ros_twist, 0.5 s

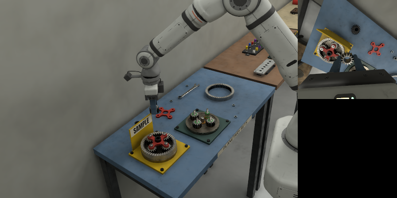R 610 50 154, 0 0 -100, 39 -92 0, 38. Base. Camera 143 881 814, 42 -73 -54, -89 -44 -11

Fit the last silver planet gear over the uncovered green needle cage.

twist: {linear: {x: -0.190, y: -0.194, z: -0.027}, angular: {x: 0.01, y: 0.01, z: 0.81}}
gripper: {position: 0.034}
cmd_vel: {linear: {x: 0.000, y: 0.000}, angular: {z: 0.000}}
